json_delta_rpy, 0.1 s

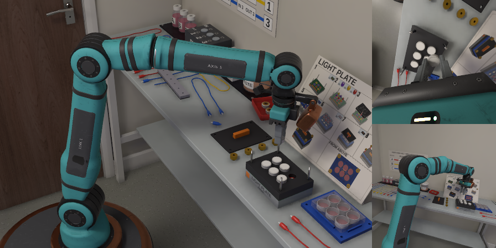R 628 -346 147, 0 1 -100, 73 69 0, 28. Base. Camera -118 -1504 1110, 30 77 -56, 93 -37 -2

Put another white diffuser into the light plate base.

{"arm": {"position": {"x": 0.2, "y": -19.9, "z": -10.1}, "rotation": {"roll": -0.3, "pitch": -0.2, "yaw": 1.3}, "grip": 0.00}}
